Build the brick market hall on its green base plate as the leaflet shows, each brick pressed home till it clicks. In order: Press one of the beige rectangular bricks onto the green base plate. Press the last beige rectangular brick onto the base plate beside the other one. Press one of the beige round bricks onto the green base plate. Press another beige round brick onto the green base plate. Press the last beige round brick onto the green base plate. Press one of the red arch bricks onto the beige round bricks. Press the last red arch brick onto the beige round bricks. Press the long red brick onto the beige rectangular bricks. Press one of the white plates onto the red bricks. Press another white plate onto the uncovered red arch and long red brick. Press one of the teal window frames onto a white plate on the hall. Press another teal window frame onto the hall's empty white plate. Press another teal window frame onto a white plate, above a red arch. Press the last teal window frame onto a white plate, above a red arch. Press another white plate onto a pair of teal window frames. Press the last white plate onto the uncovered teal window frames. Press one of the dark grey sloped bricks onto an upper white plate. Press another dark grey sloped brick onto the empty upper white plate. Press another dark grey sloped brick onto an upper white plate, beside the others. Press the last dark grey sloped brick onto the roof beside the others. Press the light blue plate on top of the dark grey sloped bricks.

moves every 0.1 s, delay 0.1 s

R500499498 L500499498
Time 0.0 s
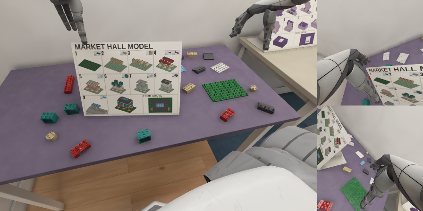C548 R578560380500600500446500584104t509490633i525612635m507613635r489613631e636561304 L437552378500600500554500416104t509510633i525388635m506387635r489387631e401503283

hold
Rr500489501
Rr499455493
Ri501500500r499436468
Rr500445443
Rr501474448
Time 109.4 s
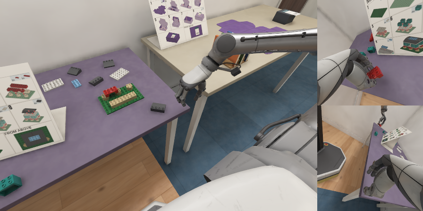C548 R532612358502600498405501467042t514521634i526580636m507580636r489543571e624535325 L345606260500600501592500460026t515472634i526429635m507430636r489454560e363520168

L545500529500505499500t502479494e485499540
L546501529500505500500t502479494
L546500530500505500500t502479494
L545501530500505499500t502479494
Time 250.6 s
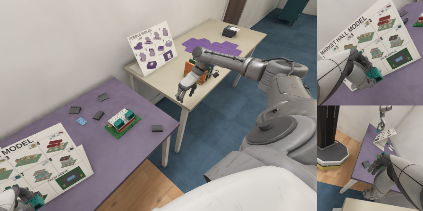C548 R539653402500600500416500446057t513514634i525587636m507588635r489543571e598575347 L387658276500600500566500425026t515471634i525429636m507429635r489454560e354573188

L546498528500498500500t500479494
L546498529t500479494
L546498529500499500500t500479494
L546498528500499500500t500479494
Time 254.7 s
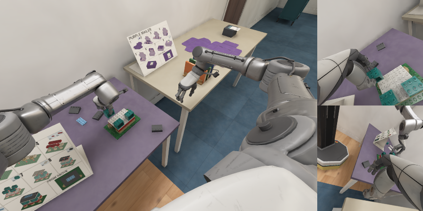C548 R539653401500600500416500446057t513514634i525587636m507588635r489543571e599575346 L431658381500600500577500436026t515472634i525429636m507429635r489454560e409577292

L500500498t498480494
L500502498501499500500t498480494
L501506498502499500500t498480494
L501511498503499500500t498480494
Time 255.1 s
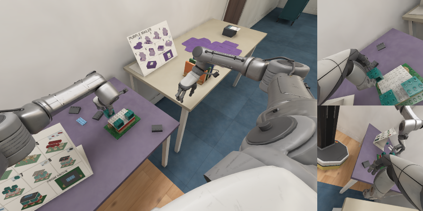C548 R539653401500600500416500446057t513514634i525587636m507588635r489543571e599575346 L431658381500600501577500436026t515472634i525429636m507429635r489454560e410577292

L500516498502499500500t498480494
L500517498501499500500t498480494
L500516498t498480494
L500513498t498480494
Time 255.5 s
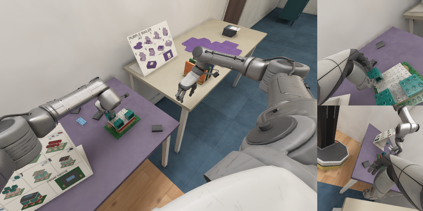C548 R539653401500600500416500446057t513514634i525587636m507588635r489543571e599575346 L431666381500600503578502437026t515472634i525429636m507429635r489454560e412581291

L500510498t498480494
L499505499t498480494
L500502499t498480494
Lt498479494m500508497
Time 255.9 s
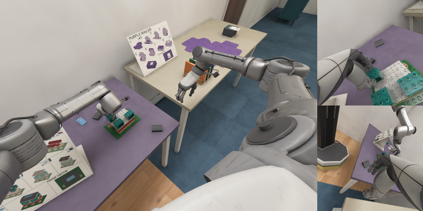C548 R539653401500600500416500446057t513514634i525587636m507588635r489543571e599575346 L431670381500600503578502437026t515472634i525430636m507429635r489454560e414583291

Lt498479494
Lt498479494
Lt498480494
Lt498480494
Lt498480494
Lt498479494
Lt497480494
Lt498486496i499508497m499506498
Lt499496499i500502499m500502499
Lt500501500i500499500m500499500
hold
Li500499500m500499500
Lt500501500i500499500m500499500
L499499498t500503500i500497500m500497500
Lt499507500i500491500m500493500r500501504
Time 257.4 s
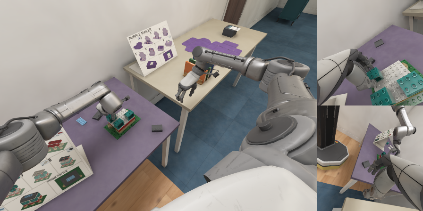C548 R539653401500600500416500446057t513514634i525587636m507588635r489543571e599575346 L431670381500600503578502437031t515474634i526427636m507427635r489454560e415583291

Lt499506500i500493500r500503507
Lt500502500r500503507
Lr500501506
Li500501500r500500504
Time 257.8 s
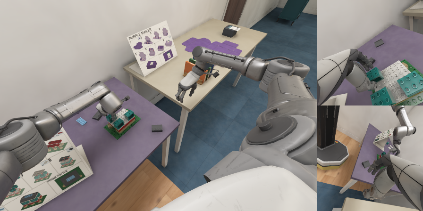C548 R539653401500600500416500446057t513514634i525587636m507588635r489543571e599575346 L431670381500600503578502437043t514479634i526420636m507420635r489457567e415583291

L500498498r500500503
L500494498r500500502
L500490498
L501486498499500499500
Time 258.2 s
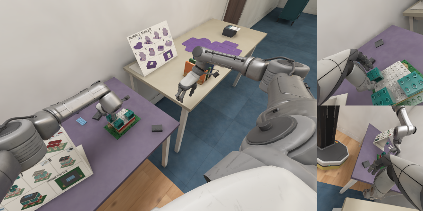C548 R539653401500600500416500446057t513514634i525587636m507588635r489543571e599575346 L431669381500600503578502437042t514478634i526421636m507420635r489456571e414583291

L503485496498500498500
L508488493495500495500
L512493491493500493500
L511496491493500494500
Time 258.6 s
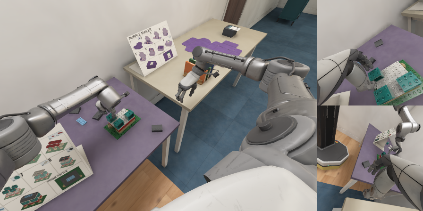C548 R539653401500600500416500446057t513514634i525587636m507588635r489543571e599575346 L434664379505600498578495438042t514478634i526421636m507420635r489456571e412580291

L508498492495500495500
L504502495
L501506497499500499500
L500510498
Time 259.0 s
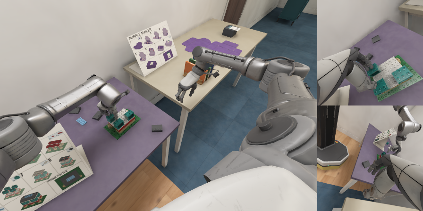C548 R539653401500600500416500446057t513514634i525587636m507588635r489543571e599575346 L437664377511599492577487438042t514478634i526421636m507420635r489456571e412580291

L500511499
L500511498i500499500m499499501
L499512497
Li501496501
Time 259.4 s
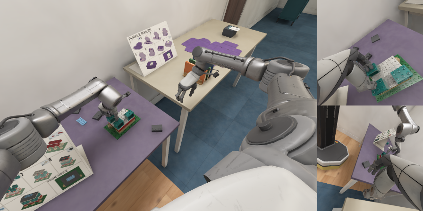C548 R539653401500600500416500446057t513514634i525587636m507588635r489543571e598575347 L437667378510599493577488438039t514478634i525424635m507422635r489456571e414582292

Li501495501m499497501
Li501494501m499496501
Lm499495502
L500509496i502493502m500495502
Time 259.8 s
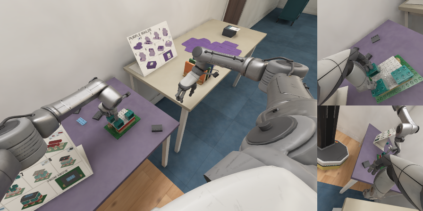C548 R539653402500600500416500446057t513514634i525587636m507588635r489543571e598575347 L437667378510599493577488438039t514478634i525423634m507422634r489456571e414582292

Li502492502m500495502
Lm500494502
Li502491502
Lm499494503
L500507497i503491503m499493503
L501504496i503490503
L501499495e500504498
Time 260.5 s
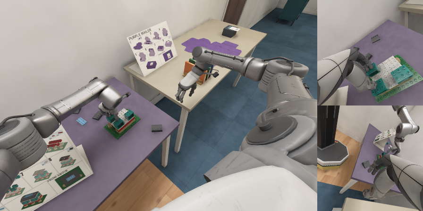C548 R539653402500600500416500446057t513514634i525587636m507588635r489543571e598575347 L437667378510599493578488438041t514478634i525422635m507421635r489456571e414582293

L502493495i502492501
L501484496
L501477496m500501500
L501479497i499505499m501504498
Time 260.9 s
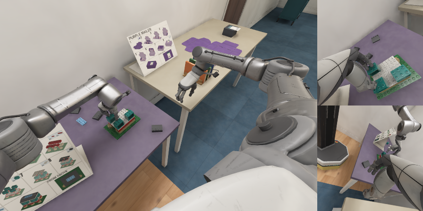C548 R539653401500600500416500446057t513514634i525587636m507588635r489543571e598575346 L438662376510599492578487438048t514478634i528413637m506415637r489456571e412581291

L500486497i498507499m501505498
L500493499
Li499503499
hold
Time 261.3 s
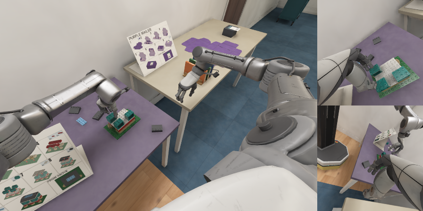C548 R539653401500600500416500446057t513514634i525587636m507588635r489543571e599575346 L438658376511599492577486438042t514478634i526419636m507420635r489456571e409578291

L500499498
B500500499
B504501491
B511502478
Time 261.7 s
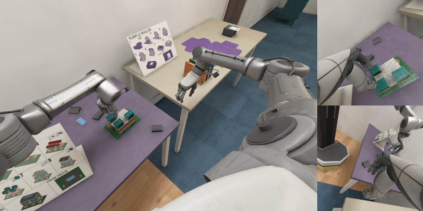C548 R539653401500600500416500446057t513514634i525587636m507588635r489543571e598575346 L438658376511599492577486438042t514478634i526420635m507420635r489456571e409578291

B519503463
B525504450
B530505439
B534505432
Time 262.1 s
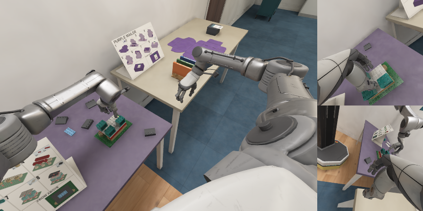C548 R539653402500600500416500446057t513514634i525587636m507588635r489543571e596575347 L438658376511599491577486438042t514478634i526420635m507420635r489456571e409578288

B536505428
B536505427
B535505430
B532505436
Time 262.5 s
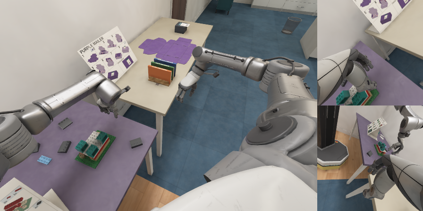C548 R539653401500600500416500446057t513514634i525587636m507588635r489543571e597575347 L438658376511599491577486438042t514478634i526420635m507420635r489456571e409578287

B527504444
B521503456
B515502470
B507502485
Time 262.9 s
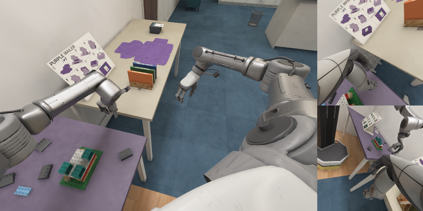C549 R539653401500600500416499446057t513514634i525587636m507588635r489543571e598575345 L439658376511599491577486438042t514478634i526420635m507420635r489456571e410578289

hold
hold
hold
hold
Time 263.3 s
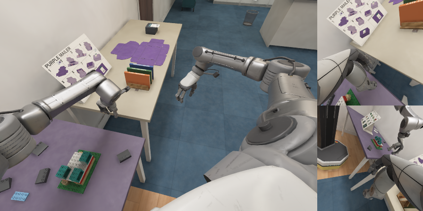C548 R539653401500600500416500446057t513514634i525587636m507588635r489543571e599575346 L438658376511599492577486438042t514478634i526420635m507420635r489456571e409578292

hold
hold
hold
hold
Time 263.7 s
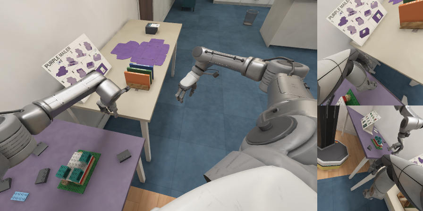C548 R539653401500600500416499446057t513514634i525587636m507588635r489543571e598575346 L438658376511599491577486438042t514478634i526420635m507420635r489456571e410578291

hold
hold
Le505493505
Le506484508
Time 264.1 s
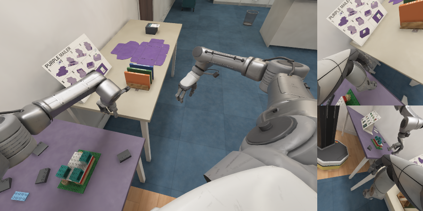C548 R539653401500600500416500446057t513514634i525587636m507588635r489543571e599575346 L438658376511599491577486438042t514478634i526420635m507420635r489456571e410578291

Le507478510
L500498498e509477511
Le511477510
Le513480510
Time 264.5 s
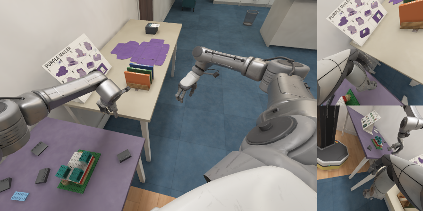C548 R539653401500600500416500446057t513514634i525587636m507588635r489543571e599575346 L438658376511599492577487438042t514478634i526420635m507420635r489456571e411569295

Le514481509
Le511488506
hold
hold
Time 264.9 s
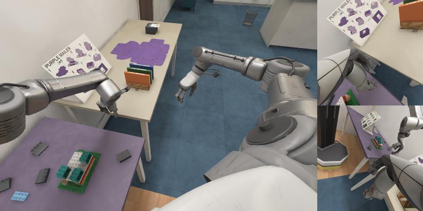C548 R539653401500600500416500446057t513514634i525587636m507588635r489543571e598575346 L438658376511599492577487438042t514478634i526420635m507420635r489456571e415560298

L499496498
L499493498
L499488497500501500500
L496484494500502500500t500502500i500498500m500498500
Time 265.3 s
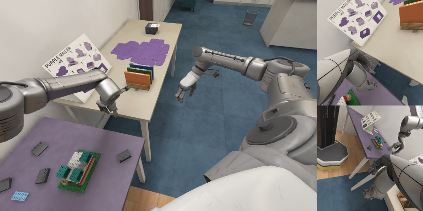C548 R539653401500600500416500446057t513514634i525587636m507588635r489543571e599575346 L438656376511599492577486438042t514478634i526420635m507420635r489456571e414559298

L489483487500503500500t499506500i500494500m500494500
L481487478500505500500t499508500i500492500m500492500
L472494469500508500500
L466500463501510501500
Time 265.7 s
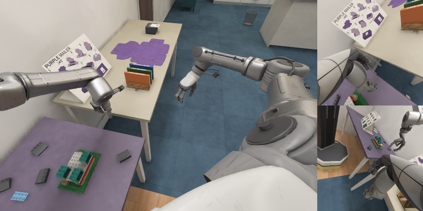C548 R539653401500600500416499446057t513514634i525587636m507588635r489543571e598575346 L432650369510599491573487433054t513484634i526414635m507414635r489456571e406552295

L463504460500510501500
L463504459500510500500
L463505459500510500500
L463505459500510500500e467489472
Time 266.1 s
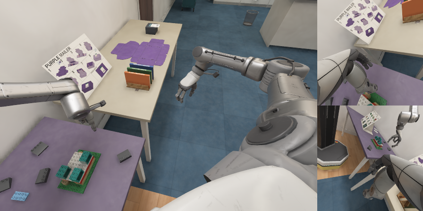C548 R539653401500600500416499446057t513514634i525587636m507588635r489543571e599575346 L417652353508599492562489423058t513486634i526412635m507412635r489456571e388545285

L462505459500509501500e469489470
L462504459500509501500
L463505459500510500500
L463505459500510500500
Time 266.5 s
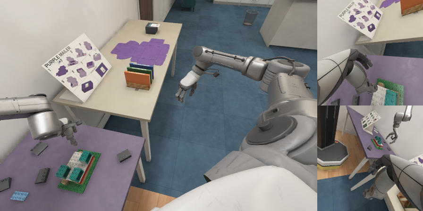C548 R539652401500600500416499446057t513514634i525587636m507588635r489543571e599575346 L401654336505600492551490414058t513486634i526412635m507412635r489456571e374540271

L462506458500510500500
L463505459500509500500
L463505459501509500500e481493465
L463505459501510500500e484492466
